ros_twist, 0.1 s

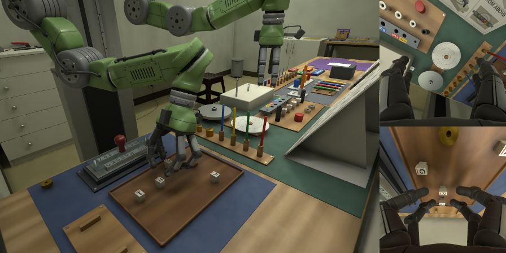R 483 -52 857, 6 -40 -91, 98 18 -2, 46, tips 18 -31 130, 18 31 130, -18 22 146, -18 -22 147. L 466 364 995, 0 0 -100, 57 -82 0, 126, tips 18 74 147, 18 -74 147, -18 -74 147, -18 74 147. Base. Camera 842 -270 1172, -69 57 -45, 65 76 -3

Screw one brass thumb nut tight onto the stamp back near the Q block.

right_twist: {linear: {x: -0.007, y: 0.028, z: 0.043}, angular: {x: 0.25, y: 0.01, z: 0.53}}
right_gripper: {position: 0.046}
right_thumb: {thumb_x: 0.000, thumb_y: 0.000, thumb_z: 0.000}
right_index: {index_x: 0.000, index_y: 0.000, index_z: 0.000}
right_middle: {middle_x: 0.000, middle_y: 0.000, middle_z: 0.000}
right_ring: {ring_x: 0.000, ring_y: 0.000, ring_z: 0.000}
left_twist: {linear: {x: 0.000, y: 0.000, z: 0.000}, angular: {x: 0.00, y: 0.00, z: 0.00}}
left_gripper: {position: 0.126}
left_thumb: {thumb_x: 0.000, thumb_y: 0.000, thumb_z: 0.000}
left_index: {index_x: 0.000, index_y: 0.000, index_z: 0.000}
left_middle: {middle_x: 0.000, middle_y: 0.000, middle_z: 0.000}
left_ring: {ring_x: 0.000, ring_y: 0.000, ring_z: 0.000}
cmd_vel: {linear: {x: 0.000, y: 0.000}, angular: {z: 0.00}}
